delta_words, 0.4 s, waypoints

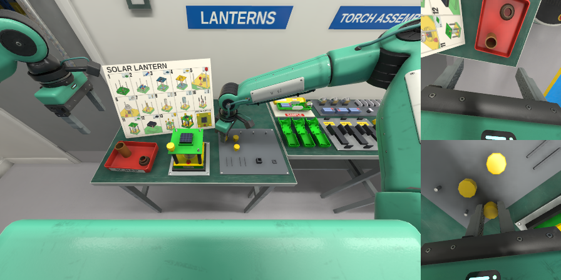R 64 484 391, 0 100 -1, -51 -1 -86, 23. L -360 298 317, 0 100 1, 1 1 -100, 90. Base. Head 0 52. Camera 514, 0 79 61, 100 0 0

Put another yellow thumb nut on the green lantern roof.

R up 62 ccw 18 close 23 L right 0 B500500500
